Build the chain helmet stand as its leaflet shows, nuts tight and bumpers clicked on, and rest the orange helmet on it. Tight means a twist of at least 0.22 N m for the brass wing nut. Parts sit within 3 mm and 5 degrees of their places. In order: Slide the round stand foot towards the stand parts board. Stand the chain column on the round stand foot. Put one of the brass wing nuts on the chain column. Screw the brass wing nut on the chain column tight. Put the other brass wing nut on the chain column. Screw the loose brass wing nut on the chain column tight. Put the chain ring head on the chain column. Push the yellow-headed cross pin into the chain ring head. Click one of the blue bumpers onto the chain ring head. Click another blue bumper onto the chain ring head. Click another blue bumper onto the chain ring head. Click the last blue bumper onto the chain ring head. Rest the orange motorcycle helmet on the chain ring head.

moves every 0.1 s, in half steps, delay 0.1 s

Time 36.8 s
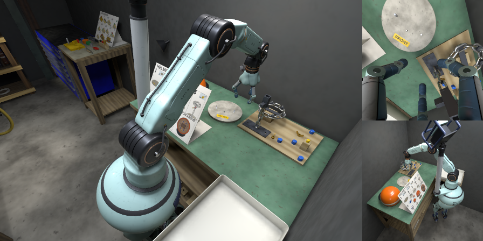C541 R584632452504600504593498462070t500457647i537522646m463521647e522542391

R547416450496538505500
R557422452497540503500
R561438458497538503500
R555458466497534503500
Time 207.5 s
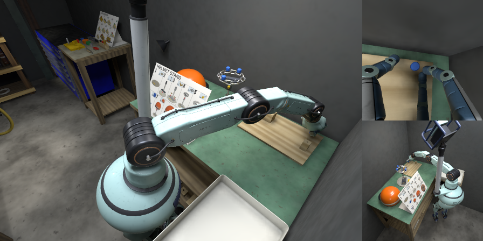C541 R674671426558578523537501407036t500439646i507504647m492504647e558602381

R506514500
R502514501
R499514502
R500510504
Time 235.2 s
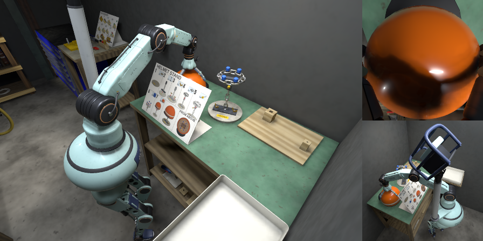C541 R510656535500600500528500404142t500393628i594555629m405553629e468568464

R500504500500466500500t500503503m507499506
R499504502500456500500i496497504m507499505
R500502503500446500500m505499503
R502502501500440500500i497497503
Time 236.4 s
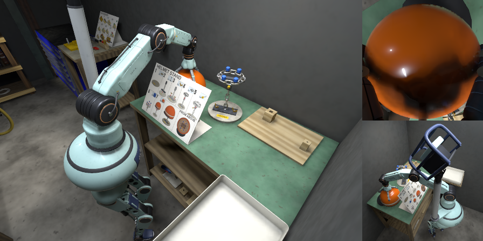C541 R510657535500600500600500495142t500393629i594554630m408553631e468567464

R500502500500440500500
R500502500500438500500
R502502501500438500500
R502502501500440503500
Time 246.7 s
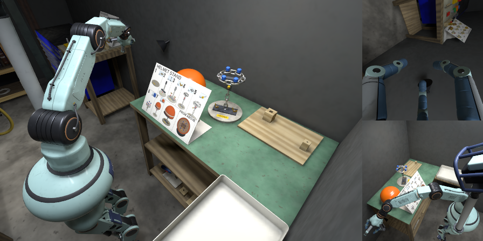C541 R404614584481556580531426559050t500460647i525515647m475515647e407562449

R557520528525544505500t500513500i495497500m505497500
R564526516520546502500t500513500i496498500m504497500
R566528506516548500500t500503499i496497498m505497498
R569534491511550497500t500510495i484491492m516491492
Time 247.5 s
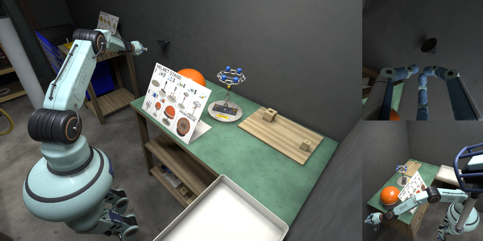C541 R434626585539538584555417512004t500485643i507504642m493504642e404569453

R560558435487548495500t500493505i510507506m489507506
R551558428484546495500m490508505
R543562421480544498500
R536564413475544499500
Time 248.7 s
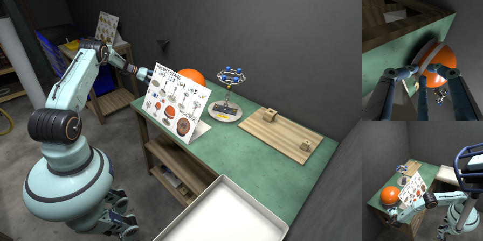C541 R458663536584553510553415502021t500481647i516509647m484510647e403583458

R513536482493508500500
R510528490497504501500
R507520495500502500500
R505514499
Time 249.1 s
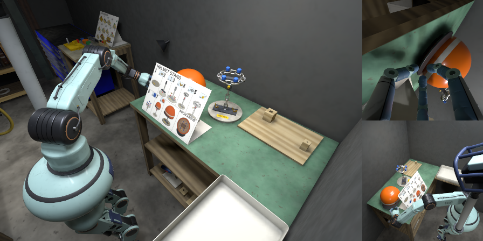C541 R461670533585553504553415502021t500481647i516509647m484510647e404588459

R503510499
hold
hold
hold
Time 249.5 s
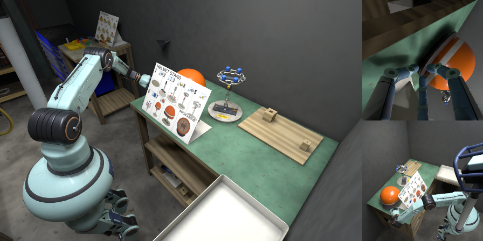C541 R461672533585553504553415502021t500481647i516509647m484510647e405589459

R511502502t500499499i501500500m499500500
R520504502
R521504503
R521504503
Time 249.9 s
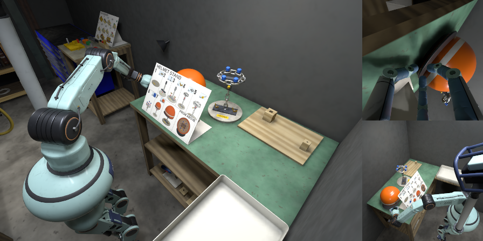C541 R464672533585553504553415502023t500480646i517509647m483510647e406590460

R521504503500502500500
R521504503
R520506502
R517504503
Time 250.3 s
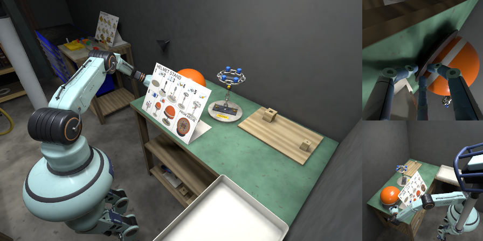C541 R469673534585553503553415502023t500480646i517509647m483510647e409593460

R515504502
R516504500
R517504498
R516502500
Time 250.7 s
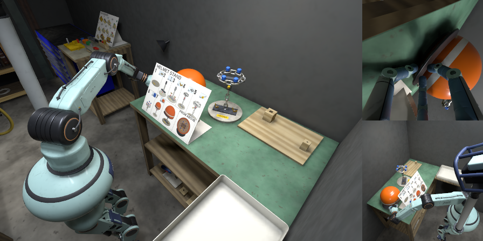C541 R473674534585553503553415502023t500480646i517511647m483510647e410594460

R513502501
R509502501
hold
R503502499i501498499
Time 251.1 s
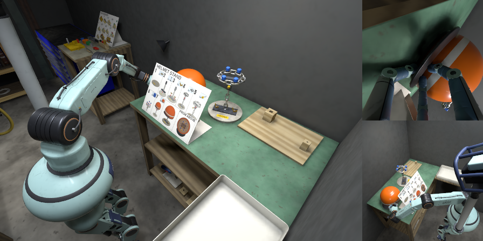C541 R475674534585553503553415502023t500480646i517511647m483510647e411595459

hold
hold
hold
R502488501i500498500m500499500
R503474502
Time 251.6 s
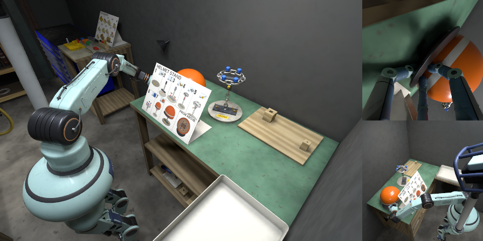C541 R475673534585553503553415502024t500480646i517509646m483510647e412594459

R506462501
R509454501501500498500i500501500
R513448498t500504499
R514448499499500497500t500505499
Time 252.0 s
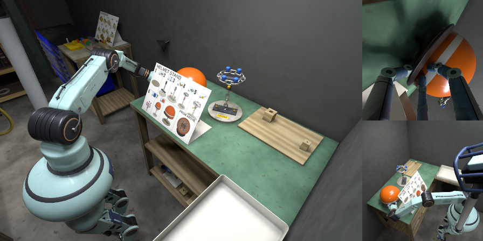C541 R477664534585552503552415502025t500477647i517509646m483509646e412588458

R519448499
R522446501499500497500t500506499
R525448501
R525450501501500498500t500506498
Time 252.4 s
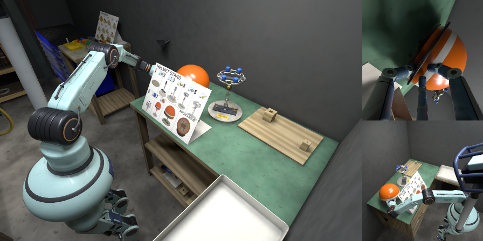C541 R481653534586551503551414502024t500480648i517510646m483509646e414582456

R525454501
R525458501499500497500
R525464501t500504498
R522468501501500498500
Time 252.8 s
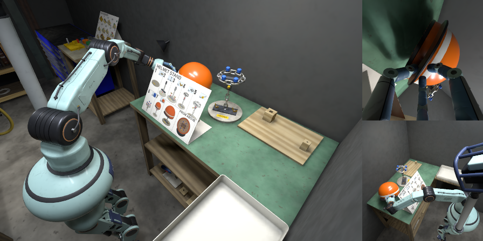C541 R487643535587550503550413502022t500482647i517510646m483509646e416579454

R521472500501500498500
R516480500t500502499
R516488500
R516496500t500501499
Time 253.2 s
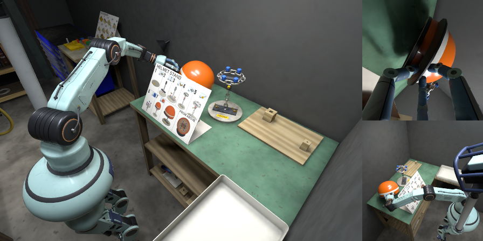C541 R491639535587549503549413502022t500483646i517510646m483509646e418578453

R514502499
R512502500t500499500
hold
R503500499
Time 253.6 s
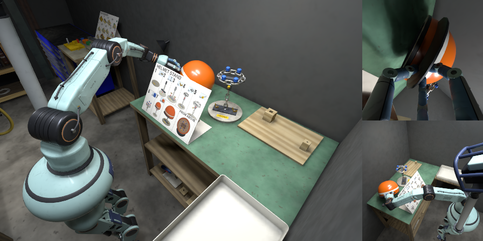C541 R493639535587549503549413502023t500481646i517510646m483509646e419579453

hold
Rt500500501
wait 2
Ri497498501m504498500
hold
Rt500501499i496498500m504498500
Ri495497500m504498500
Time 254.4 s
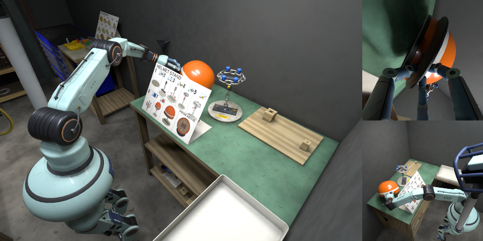C541 R493639535587549503549413502020t500480647i515508647m486508647e419579453

Ri495497500m504498500
Rt500501500i495497500m504498500
Ri495497500m505497500
Rt500501500i495497500m505497500
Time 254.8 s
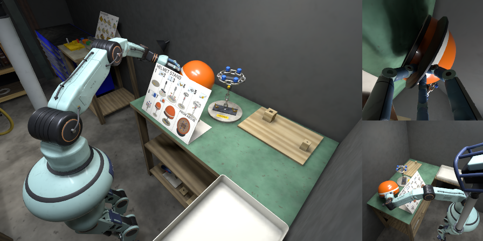C541 R493639535587549503549413502013t500479647i510505647m490506647e419579453

Ri495497500m505497500
Rt500504498i496498497m504498497
Rt500513494i485492489m514492489
Rt500523488i474486478m525486478
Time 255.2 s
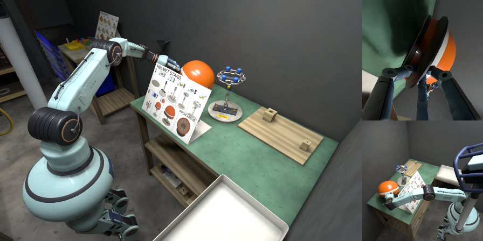C541 R493639535587549503549413502006t500480646i506502647m494502646e419579453

Rt500527483i468484469m531484470
Rt500525484i469485470
Rm531485472
Rt500524485i469485471
R497498501
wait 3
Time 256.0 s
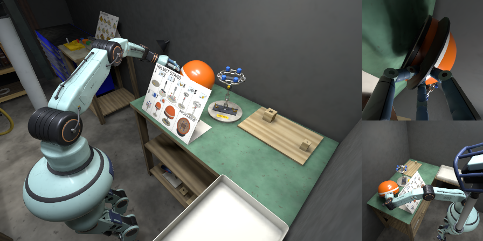C541 R493639535587549503549413502000t500485644i505500645m495500644e419579453

hold
hold
R498496499
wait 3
R498498499500500496500
R496498500501500491500
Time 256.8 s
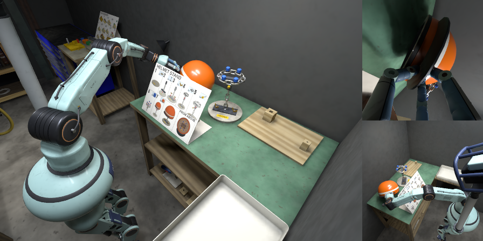C541 R494639535587549503549413502000t500485644i505500645m495500644e419579453

R496500500500500488500
R498500499500500484500
R498502499500500479500
R496502500500500477500
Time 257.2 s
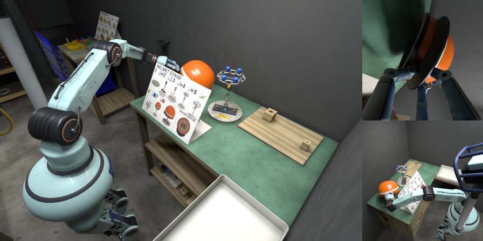C541 R493639535592540504539408501000t500485644i505501645m495500644e417581455

R495500501500500477500
R495496501500500477500
R491490499501500478500
R488484500501500478500
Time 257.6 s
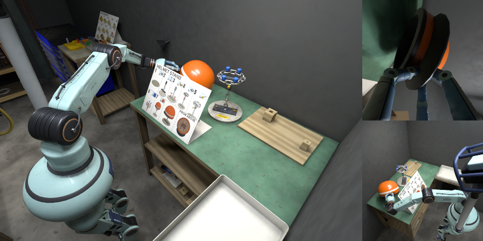C541 R493638535597524503524403501000t500486644i505501645m495501645e416585456

R486478501500498477500m531484471
R483470502499500478500
R479460500500500479500
R475450499500500479500m530482471
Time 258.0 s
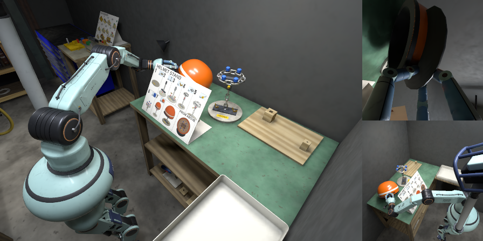C541 R489633535599512504512401501002t500484644i505502645m495502645e413585457

R472444500500500479500
R471444502500500479500
R471444502499500481500
R471448502500500484500
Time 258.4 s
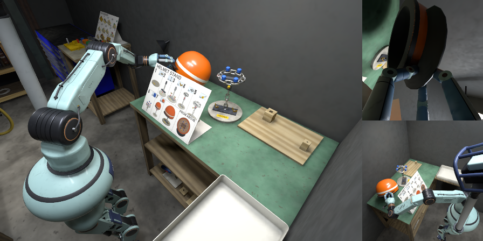C541 R483622535600503504503400501002t500484644i505501645m495502645e410580456

R477454500500500484500
R482464499
R488474500501500487500m529481472
R493484500
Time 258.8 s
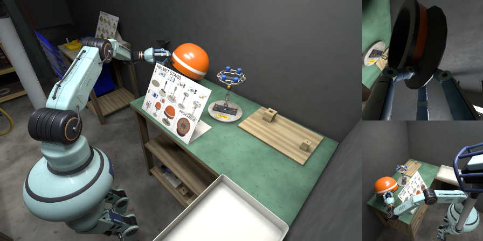C541 R479613536600498504498400501002t500484644i505501645m495502645e408576455

hold
R499494497502502489500
R499496497501502487500
Ri470483472
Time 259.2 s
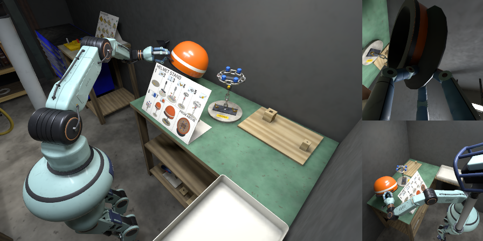C541 R478612536600496504496400501002t500484644i505501645m495502645e408577456

hold
hold
R501488498502498489500
R504478498503498488500
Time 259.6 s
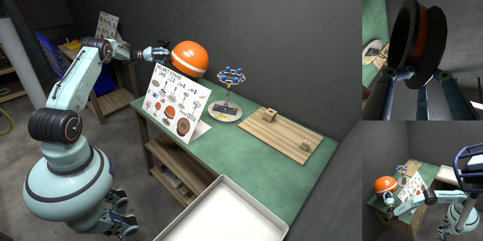C541 R478612536600495504495400501002t500484644i505501645m495502645e408577455

R507464495502498485500
R510452490503498483500
R514436487506498482500m528480472
R515424486505496480500
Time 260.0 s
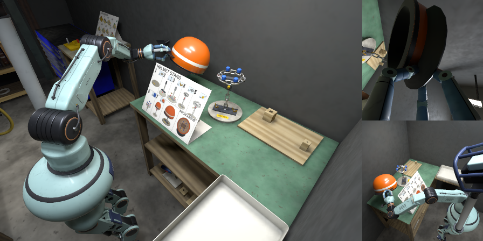C541 R480604535599490505490401499002t500483644i505501645m495502645e409571453

R520416481505494480500
R525414477506492478500
R529420470506488478500
R530428464506486481500
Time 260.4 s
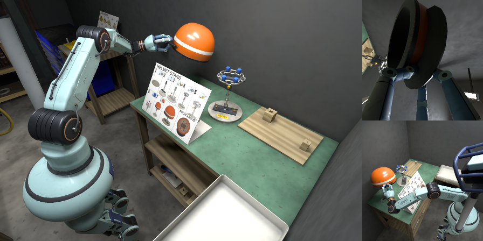C541 R485586531597480510480402494002t500483644i505501645m495501645e412559445

R535438455506482482500
R539448449504480481500
R542458443506478482500
R545466438506474482500
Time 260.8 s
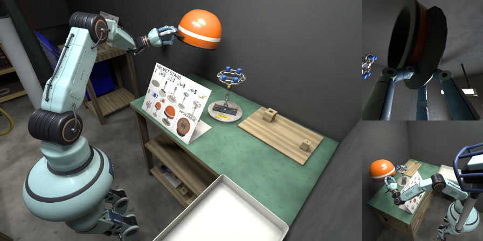C541 R493574521593472523474404488002t500483644i505501645m495501645e417545432

R547472435505472484500
R549478431505472484500
R552482430505472487500
R555484428505470487500
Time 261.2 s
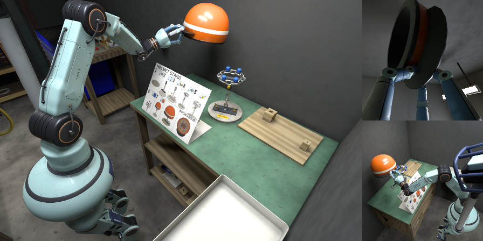C541 R503569508584466542472406480002t500483644i505501645m495501645e423535418

R555488428505470487500
R557492429507470488500i471483473m528480472
R559494430508468491500
R560496431508470491500
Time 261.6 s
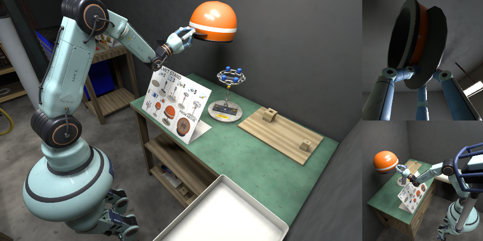C541 R516568493571462560474407472002t500483644i505501645m495501645e431532406

R564498428506470490500
R563500430508468491500
R563502430508468493500
R563504430508470493500
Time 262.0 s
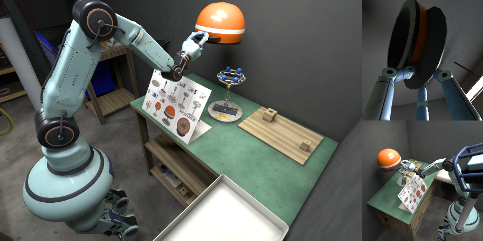C541 R529569478554460574480408466002t500483644i505501645m495501645e443535397

R565508431509470492500
R566510434511470493500
R565514436510470494500
R561518438510470494500
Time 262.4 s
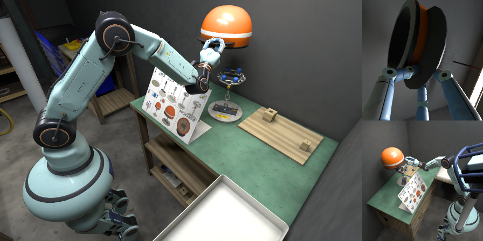C541 R544572464535458584488409460002t500483644i505501645m495501645e458546389

R557522441512472495500
R554528446512474495500m527479472
R548538453514478496500
R539546460514482496500
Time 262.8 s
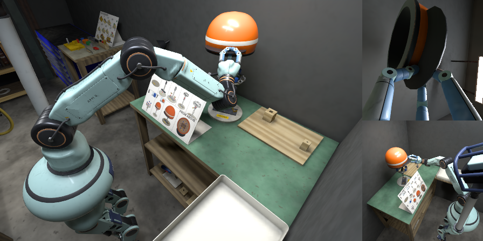C541 R556579452515456589496410457002t500483644i505501645m495501645e474565383

R526548471514488496500
R519550479514492496500
R511544488513494498500
R506536494513496498500
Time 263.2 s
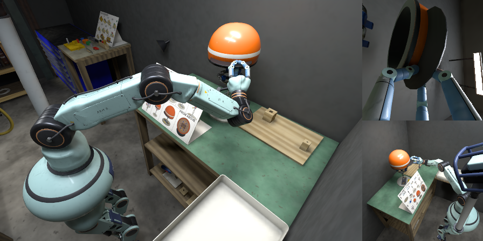C541 R562590446506453588499412453002t500483644i505501645m495501645e481581381

R502526497
R499514497i472483474
R498502499512500503500
R497496501514500504500
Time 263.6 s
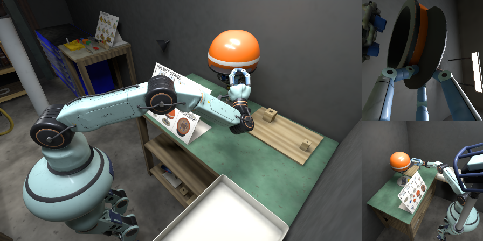C541 R562596445505451587499413451002t500483644i505500645m495501645e483586381

R499494502512500503500
R499494502510500503500
hold
R497496501509500501500
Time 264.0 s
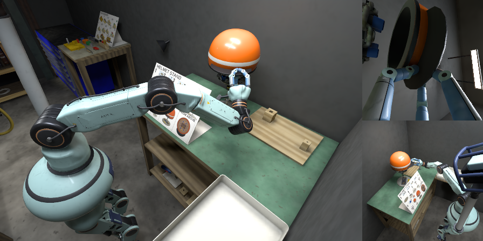C541 R562596445507449586502414449002t500483644i505500645m495500644e482586381

hold
hold
R500498500
R501502498
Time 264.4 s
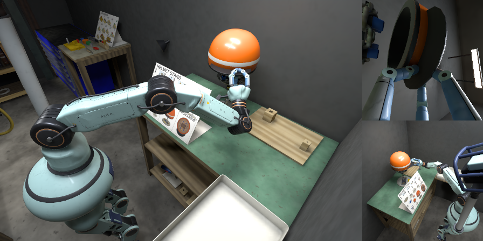C541 R562596445507449586502414449002t500483644i505500645m495500644e483586381

R502508497t500527485i473484474m526479473
R504516498
R504526498507500500500
R502534497
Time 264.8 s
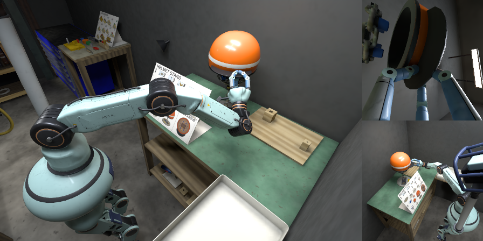C541 R563600444507449586502414449002t500483644i505500644m495500644e484591381

R500544496507502500500
R499550497507504500500
R496550500507504500500
R492550502507504500500
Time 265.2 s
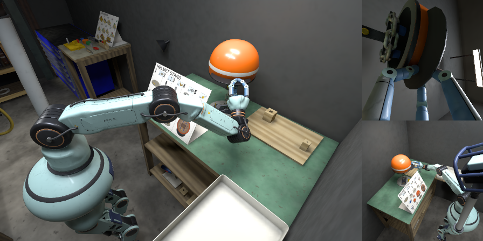C541 R564611443508450586501414449002t500483644i505500644m495500644e485598381

R490550501507506500500
R490548501507506500500i473484476
R490542501507506500500
R493538500
